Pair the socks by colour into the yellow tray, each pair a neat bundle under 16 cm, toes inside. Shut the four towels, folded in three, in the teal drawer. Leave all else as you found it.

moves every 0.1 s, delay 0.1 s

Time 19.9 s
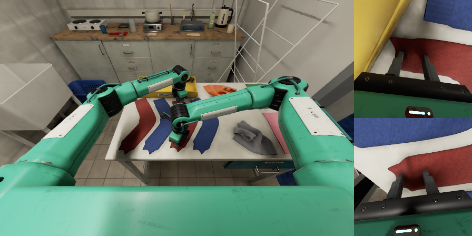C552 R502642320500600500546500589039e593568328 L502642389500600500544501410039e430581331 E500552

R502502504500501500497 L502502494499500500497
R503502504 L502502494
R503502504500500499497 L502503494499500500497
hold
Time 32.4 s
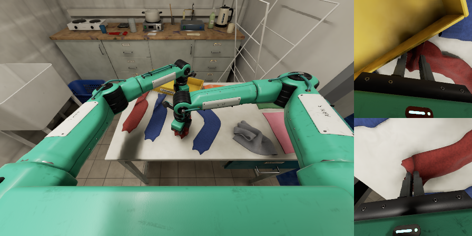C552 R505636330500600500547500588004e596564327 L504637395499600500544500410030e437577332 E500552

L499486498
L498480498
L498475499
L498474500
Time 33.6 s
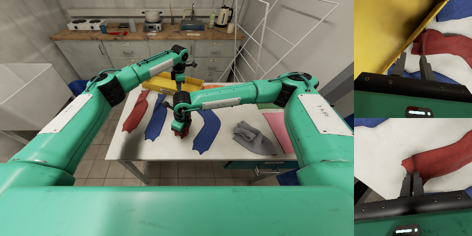C552 R505636330500600500547500588004e596564327 L500622402500600499510499400030e437568333 E500552

L494499508501516500500
L494498508500516500500
L494499508500516500500
L494499508501516500500
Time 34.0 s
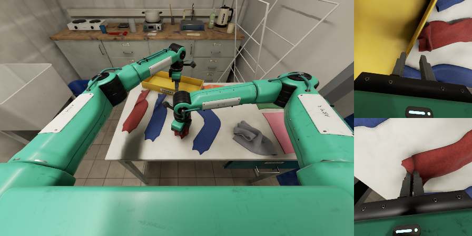C552 R505636330500600500547500588004e596564327 L497622406500600499485499401030e439568334 E500552

L494499508501515500500
L495498506500512500500
L497498504500509500500
L498499501
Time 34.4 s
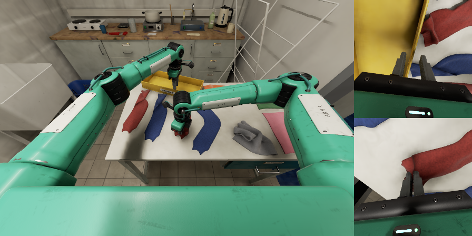C552 R505636330500600500547500588004e596564327 L496622409500600499466499406030e442567334 E500552

L499499499
hold
hold
L500499498500501500500
hold
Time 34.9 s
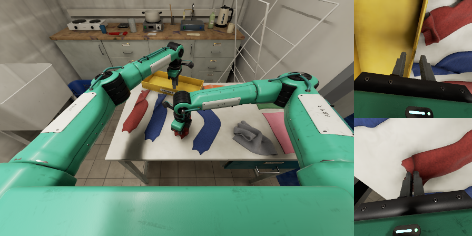C552 R505636330500600500547500588004e596564327 L495622409500600500465499406030e442567334 E500552

L499504497
L498509497501501499500
L498515497501502499500
L498520497e502508499
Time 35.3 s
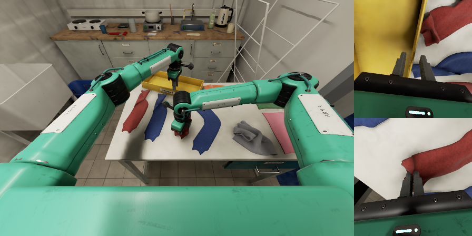C552 R505636330500600500547500588004e596564327 L495625409500600500463500407030e440569333 E500552

L499521497
L499520498
L500517498
L499512498
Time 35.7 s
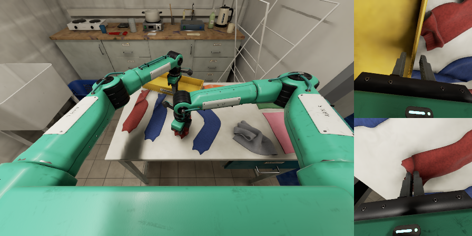C552 R505636330500600500547500588004e596564327 L495634408500600500463500407030e441573333 E500552

L499505498
hold
hold
hold
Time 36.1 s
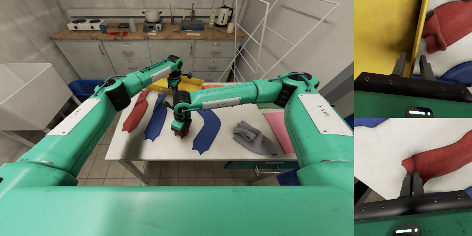C552 R505636330500600500547500588004e596564327 L495637408500600500463500407030e441574333 E500552

L500499499500500500470
hold
hold
hold
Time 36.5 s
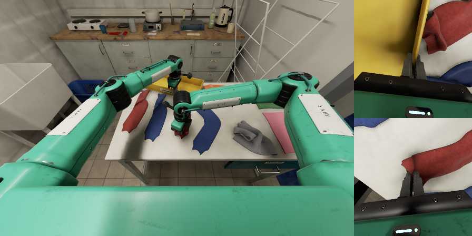C552 R505636330500600500547500588004e596564327 L495637408500600500463500407005e441574333 E500552

hold
hold
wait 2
L499497498
hold
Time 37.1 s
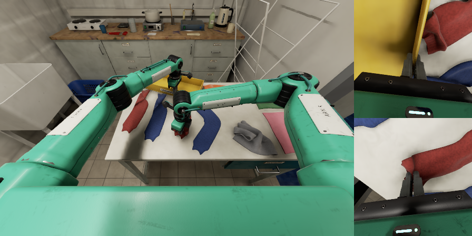C552 R505636330500600500547500588004e596564327 L495637408500600499463499407005e441574332 E500552

hold
hold
R499499498
R499499496
R498500495
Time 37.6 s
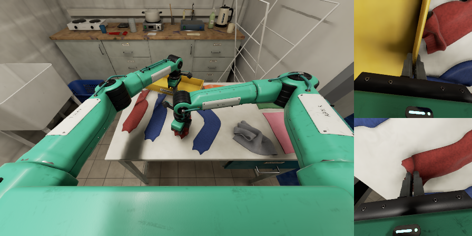C552 R505635329500600500547500588004e596564327 L495637408500600499463499407005e441574332 E500552

R498500494
R498500494
R498500494
R498500494
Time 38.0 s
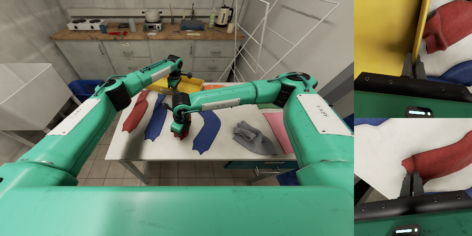C552 R504636327500600500547500588004e595564327 L495637408500600499463499407005e441574332 E500552

R498500493
R498500493
R498499494
R498499494
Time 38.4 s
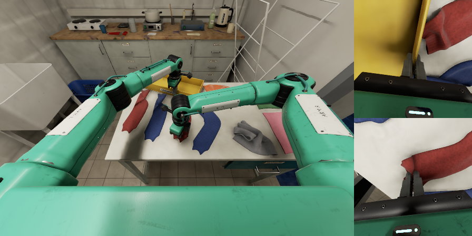C552 R503636325500600500547500588004e594565328 L495637408500600499463499407005e441574332 E500552

R498500494
R498500494
R498500493
R498500493
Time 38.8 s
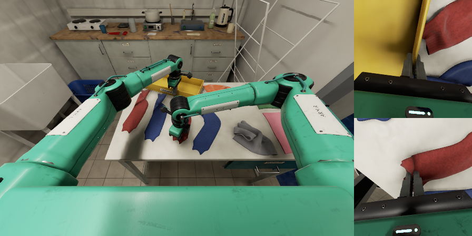C552 R502636323500600500547500588004e593565328 L495637408500600499463499407005e441574332 E500552

R498500493
R498500494
R498500494
R498500494
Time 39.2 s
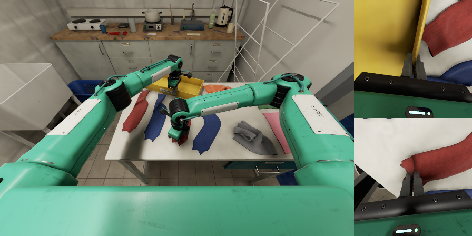C552 R502637320500600500547500588004e592566328 L495637408500600499463499407005e441574332 E500552

R498500493
R498500493
R498500494
R498500494
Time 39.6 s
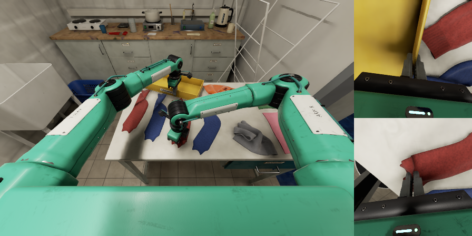C552 R501637318500600500547500588004e591566328 L495637408500600499463499407005e441574333 E500552

R498500494
R498499494
R499499496
hold
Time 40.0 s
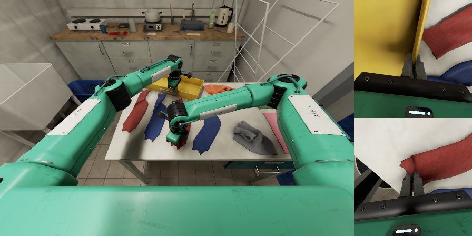C552 R500637316500600500547500588004e590567329 L495637408500600499463499407005e441574333 E500552

hold
R499499497
R499499496
R499499495
R499500494
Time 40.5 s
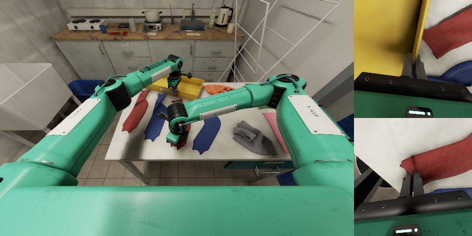C552 R500637315500600500547500588004e590567329 L495637408500600499463499407005e441574333 E500552

R499500493
R499499493
R499499493
R499499493
